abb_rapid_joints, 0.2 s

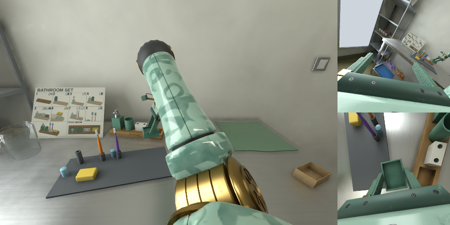R joints 151 34 115 80 27 83 -150, 361 -644 110, 35 23 -91, 53 -85 -1, 56. L joints -18 38 62 130 -83 78 -48, 364 381 193, 74 -66 -12, -62 -74 26, 110. Torso joints 274. Base. Head -75 23. Camera 117 -90 445, 24 -89 -38, -96 -26 0
T_ROB_R: MoveAbsJ [151.4,34.0,114.8,80.5,26.8,83.5,-150.3], vmax, fine, tool0;
T_ROB_R: g_MoveTo 55.6;
T_ROB_L: MoveAbsJ [-17.9,38.2,61.5,130.2,-82.7,78.4,-47.5], vmax, fine, tool0;
T_ROB_L: g_MoveTo 110.0;
Set_torso [273.5];
Set_base [0.0,0.0,0.0];
Set_head [-74.7,22.6];

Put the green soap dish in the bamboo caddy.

T_ROB_R: MoveAbsJ [148.4,36.8,112.9,72.8,29.7,85.4,-142.4], vmax, fine, tool0;
T_ROB_R: g_MoveTo 45.5;
Set_base [0.0,0.1,0.0];
